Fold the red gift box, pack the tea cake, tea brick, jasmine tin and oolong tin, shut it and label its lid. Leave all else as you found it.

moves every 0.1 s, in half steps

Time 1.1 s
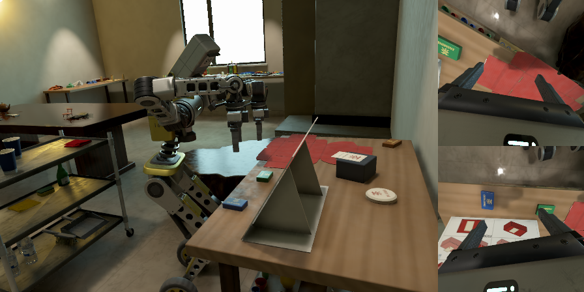C517 R509590527500600500515500599110e437534522 L538606609500600500515500599110e535560680

hold
R500494500 L500496500
R500482500e500482500 L500482500e500482500
R500466500e500464500 L500464500e500464500
R500454500e500456500 L500452500e500454500
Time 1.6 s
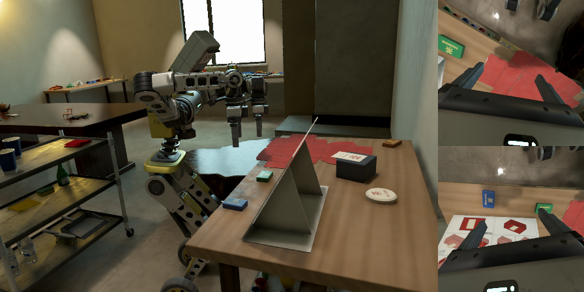C517 R509584527500600500515500599110e437531522 L538600609500600500515500599110e535556680

R500450500e499456502 L500450500e500454500
R500454500e499458502 L500454500e500458500
R500458500e500460500 L500458500e500460500
R500460500e500460500 L500462500e500460500
R500466500e501462498 L500466500e500462500
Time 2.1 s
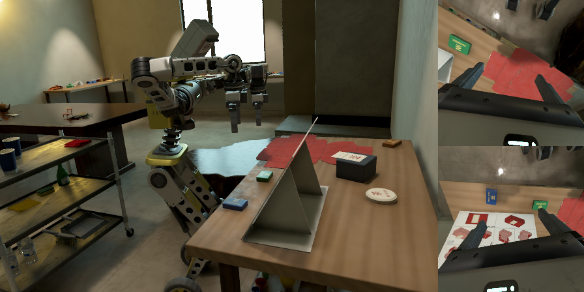C517 R509573526500600500515500599110e437519523 L538589609500600500515500599110e535544680

R500480500e501468498 L500478500e502472501
Re501486498
R500500500
hold
hold
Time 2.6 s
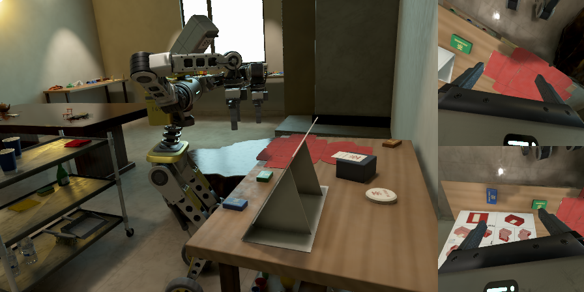C517 R509571527500600500515500599110e437515522 L538587609500600500515500599110e535541680

hold
B500500502
B499500507
B498500516
B497500526
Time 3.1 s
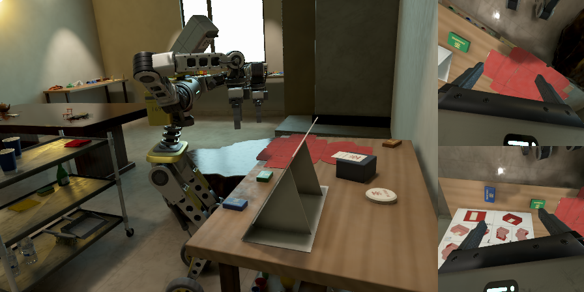C517 R512570529500600500511500599110e439515522 L539587612500600500511500599110e534541683

B496500534
R502500501 B495500542
L499500502 B494500550
R501500503 B494499557
B493499563
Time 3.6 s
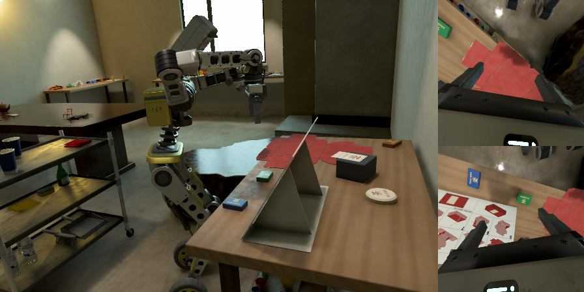C517 R529571544500600500493500600110e457515523 L540587631500600500493500600110e523541698

B492500569
R500498500 L499500502 B492500573
B491499576
R502500501 B491499579
B491499581
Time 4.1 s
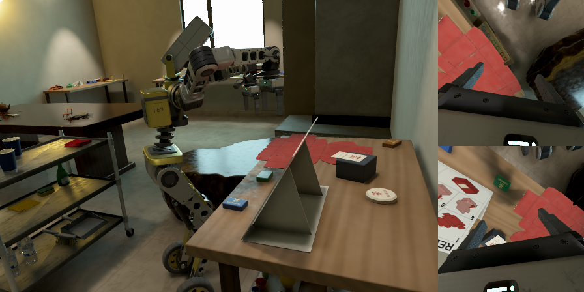C517 R549570573500600500465500594110e485515532 L534587659500600500465500594110e499541718

B491499581
B491500580
B491500579
B491499576
B492499572
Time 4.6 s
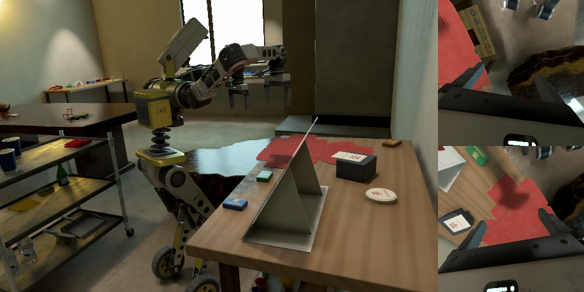C517 R559570604500600500441500581110e511515550 L521587683500600500441500581110e469541732

B492500568
B493500563
R498500499 B494499556
B495499548
L503500499 B495500541
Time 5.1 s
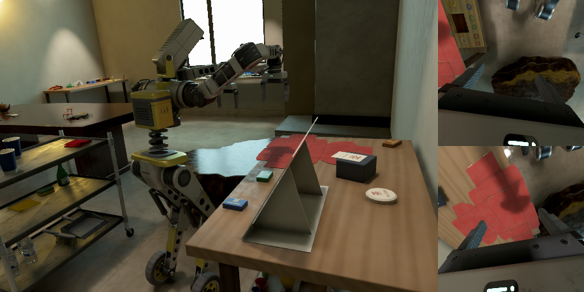C517 R561571633500600500423500564110e526515568 L505587701500600500423500564110e444541735

B496500533
R501498498 B497500525
L501500498 B498500516
R501500498
L501500498 B506500501
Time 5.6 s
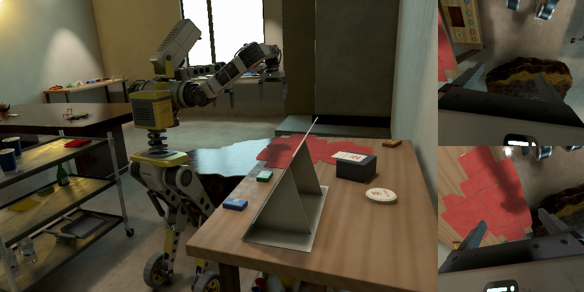C517 R560570641500600500419500558110e531515575 L500587705500600500419500558110e435541735

B516500499
B529500500
B540500500
B550500500
R502502501 B557500500
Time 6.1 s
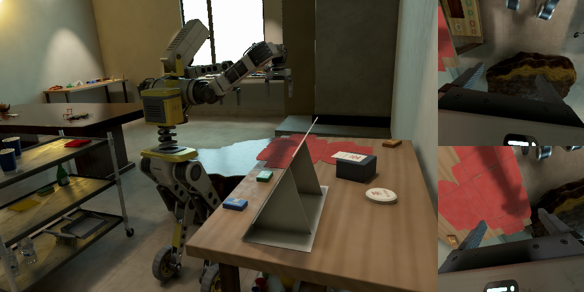C517 R572570657500600500419500559110e540515588 L512587721500600500419500559110e445541749

B561500501
B564500501
B564500500
B561500500
B556500500
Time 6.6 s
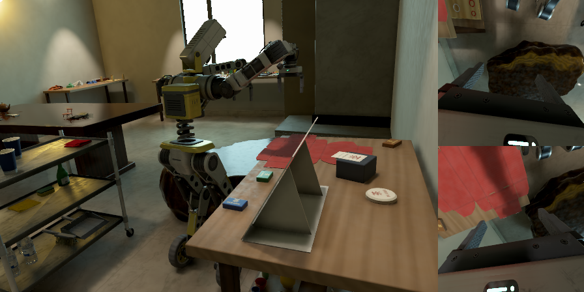C517 R592571685500600500419500558110e561515616 L532587749500600500419500558110e465541777

B549500500
B540500500
B529500500
B517500500
hold
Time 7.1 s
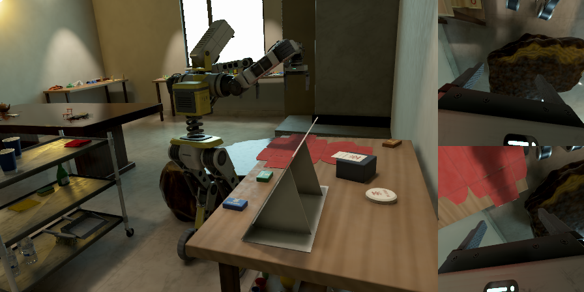C517 R602571699500600500419500558110e572515633 L542587763500600500419500558110e477541793

B500500495
B499500488
B500500480
B500500473
R499500497 B500500466
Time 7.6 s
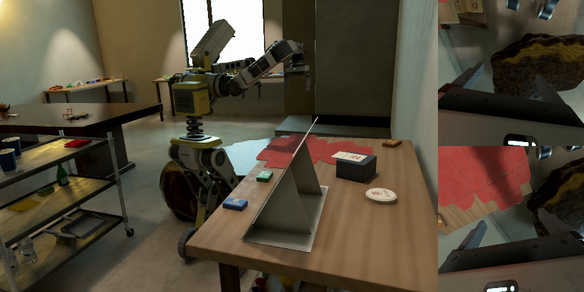C517 R601570689500600500423500564110e569515627 L546587757500600500423500564110e482541792

L501498498 B500500459
B501500453
B501500447
B500500441
R501500498 B500500436
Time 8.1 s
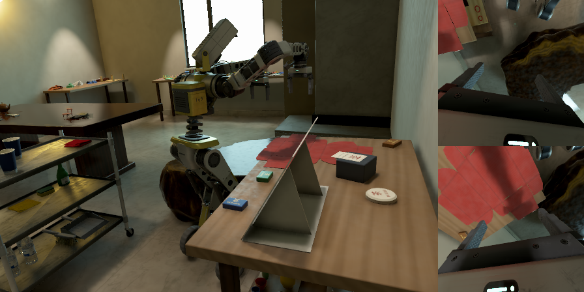C517 R598571663500600500437500578110e554515609 L558587740500600500437500578110e501541788

L501500498 B500500431
B500500427
B500500424
B500500421
B500500419
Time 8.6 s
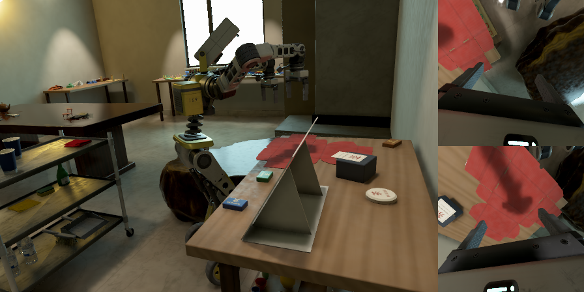C517 R584571627500600500462500593110e528515588 L568587713500600500462500593110e526541775

R498500499 B500500418
B500500417
B500500417
B500500418
B500500419
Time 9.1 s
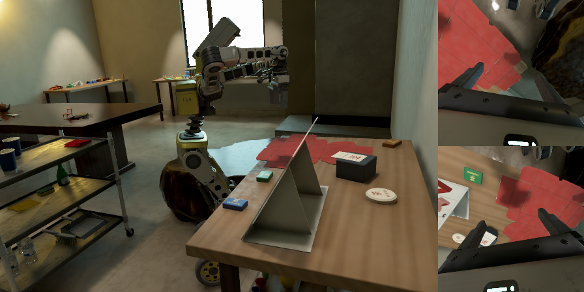C517 R558571594500600500493500600110e492516575 L569587681500600500493500600110e549541753

B500500421
B500500424
B500500427
B500500431
B500500436
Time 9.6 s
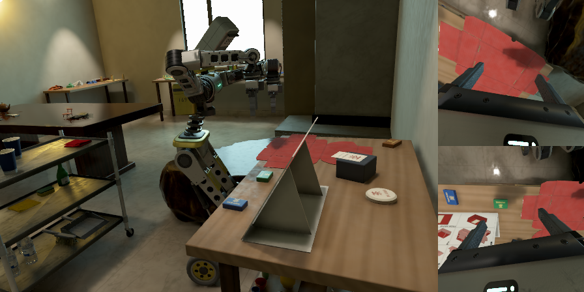C517 R527571573500600500521500598110e457516573 L562587654500600500521500598110e562541727

B500500441
R502500501 B500500446
B500500452
B500500459
B500500465
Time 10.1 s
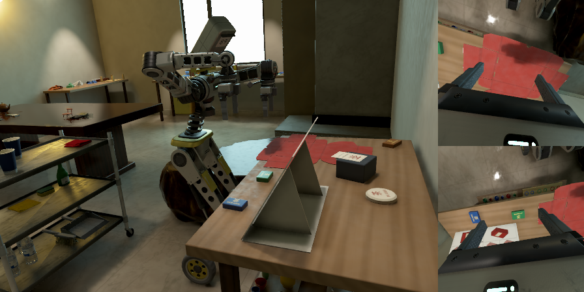C517 R504571565500600500539500592110e434515578 L553587637500600500538500592110e567541708

L501500503 B500500472
R502500501 B500500480
B500500488
B500500495
hold
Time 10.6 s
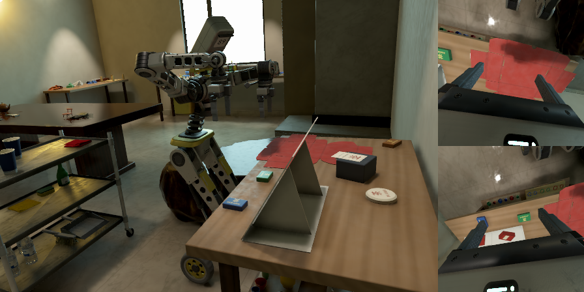C517 R497571563500600500544500590110e427515580 L550587633500600500543500590110e568541702

hold
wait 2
R498500499501502498500
R496502500503504497500
R494502500504506495500
R492502499506506496500
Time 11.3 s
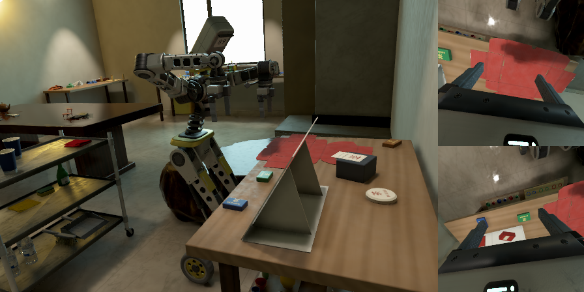C517 R496571563502600502546497589110e425517580 L550587633500600500543500590110e568541702

R491502501506506496500
R490504503507508494500
R492506503509508493500e478528495
R492508503510508491500
R494508504512510492500e481536493
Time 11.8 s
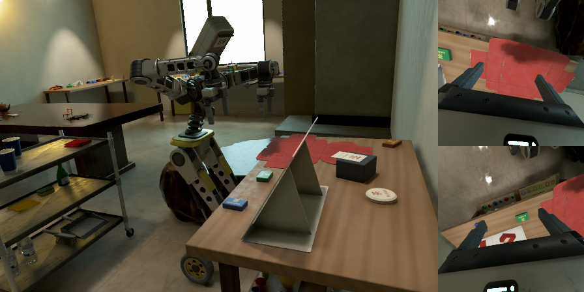C517 R494572564509599509552488585110e420523580 L550587633500600500543500590110e568541702

R496508509512510492500e482540491
R500510511515508491500e484540491
R503510514515506491500e489540491
R506510517516504492500e491544490
R510510519516504492500e496546488
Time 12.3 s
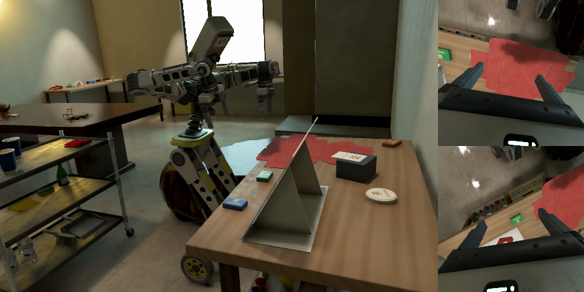C517 R494575567518596521556472578110e416534577 L550587633500600500543500590110e568541702

R515510521516502492500e499548487
R520508525516500492500e506546485
R525506529516498492500e513544484
R528502533516494493500e520538482
R531498536513492494500e528536479
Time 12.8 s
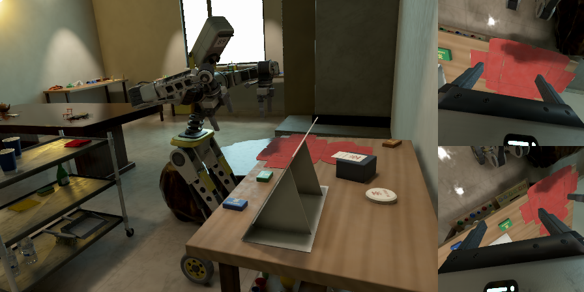C517 R500576574526590536552456573110e419546573 L550587633500600500543500590110e568541702

R533494537512492496500e530532480
R532490539510490496500e533524481
R532488539508488497500e540520482
R531484541504488500500e544516481
R531482541504486501500e546504482 Le498498499
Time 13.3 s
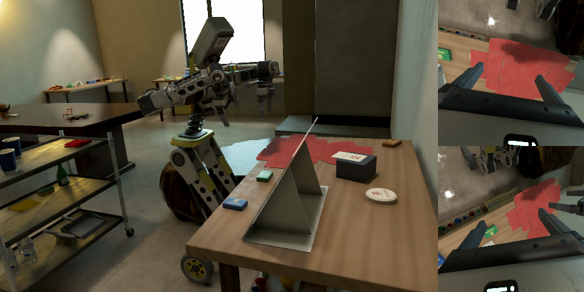C517 R509574585524586546544449574110e429553568 L550586633500600500543500590110e568541702

R529480540501486503500e547492485 Le498500499
R525476538497488503500e545484490
R521472539492488503500e545480490
R518474535490488504500e542472493
R514476529489490506500e543466496
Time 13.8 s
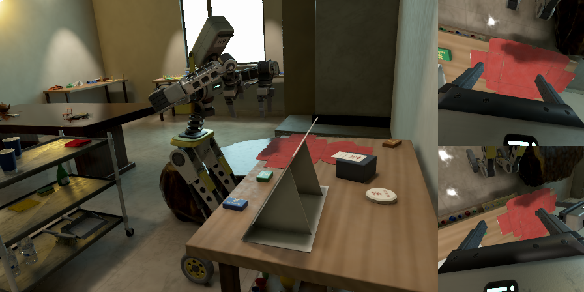C517 R515568594516588545536452580110e441548564 L550587633500600500543500590110e568541702

R511474526487490506500e535460499
R508474523485492505500e532458502
R504474521484496507500e526458504
R502476516483498506500e523456507
R500476511483498506500e517452511
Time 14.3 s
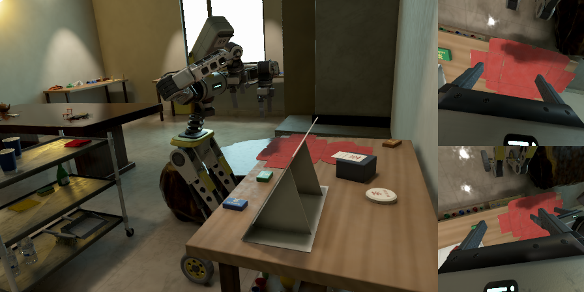C517 R517560601507595532533468589110e450537565 L550587633500600500543500590110e568541702

R496478509483500506500e512452513
R495478507483502506500e509454515
R496478505483504506500e507458514
R495480502483504504500e502460516
R494482500484506502500e498462516
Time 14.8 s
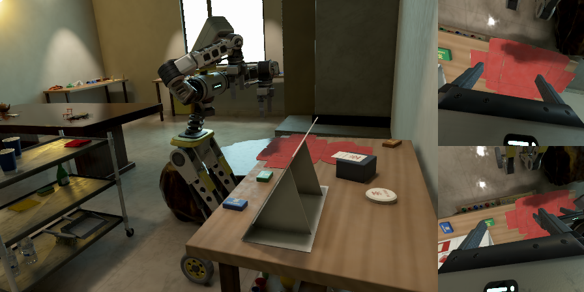C517 R516555603502599515537485592110e452524569 L550587633500600500543500590110e568541702

R493482497486506503500e496466516
R493484497488506504500e496470516
R494486498488506502500e497476514
R494488498488504502500e496478511
R494490498491504501500e496482511
